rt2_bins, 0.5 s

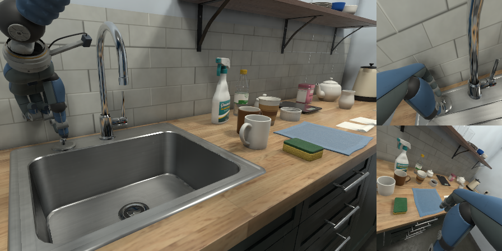R 600 17 354, 0 0 -100, 100 0 0, 154, tips 26 -17 196, 37 167 199, 7 168 200, -22 168 194. L 564 939 238, 13 -12 -98, -58 -82 2, 11, tips 26 -48 198, 29 -101 200, 11 -70 119, -18 -64 107. Camera -15 464 458, 94 14 -30, 16 -99 2

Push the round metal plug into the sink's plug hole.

0 128 128 128 128 128 128 0 128 128 128 128 128 128 128 128 128 128 128 128 130 129 122 128 128 128 237 128 128 128 128 128 128 128 128 128 128 128 128
